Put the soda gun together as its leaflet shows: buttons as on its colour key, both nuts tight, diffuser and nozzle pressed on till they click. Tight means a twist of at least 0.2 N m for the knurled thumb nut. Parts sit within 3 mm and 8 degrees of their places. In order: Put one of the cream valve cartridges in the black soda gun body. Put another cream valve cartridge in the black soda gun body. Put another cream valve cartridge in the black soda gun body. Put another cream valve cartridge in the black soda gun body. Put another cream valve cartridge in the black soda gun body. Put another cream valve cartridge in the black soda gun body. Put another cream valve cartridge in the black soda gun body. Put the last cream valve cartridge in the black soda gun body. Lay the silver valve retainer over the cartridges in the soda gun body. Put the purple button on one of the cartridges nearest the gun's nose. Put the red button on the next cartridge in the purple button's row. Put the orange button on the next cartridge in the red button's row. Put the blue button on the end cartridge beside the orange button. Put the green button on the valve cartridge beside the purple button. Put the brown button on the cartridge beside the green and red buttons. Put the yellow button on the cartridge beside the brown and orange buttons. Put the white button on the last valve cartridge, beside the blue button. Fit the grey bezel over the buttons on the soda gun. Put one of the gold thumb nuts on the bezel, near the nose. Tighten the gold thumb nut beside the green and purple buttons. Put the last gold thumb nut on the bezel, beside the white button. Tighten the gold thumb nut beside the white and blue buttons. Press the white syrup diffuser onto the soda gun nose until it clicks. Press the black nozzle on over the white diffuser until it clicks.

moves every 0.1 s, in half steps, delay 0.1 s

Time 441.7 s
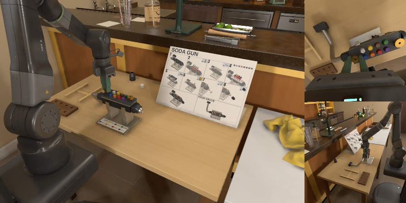C533 R449628465500600500559500419023e416502411

R500498500500608500500
R500498500500608500500
R500498500500608500500
R500498500500608500500
R500498500500608500500
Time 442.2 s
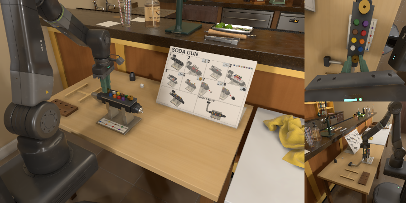C533 R449629465500600500461500408023e416502411

R500498500500608500500
R500498500500608500500
R500498500500608500500
R500498500500600500500
R500498500500562500500
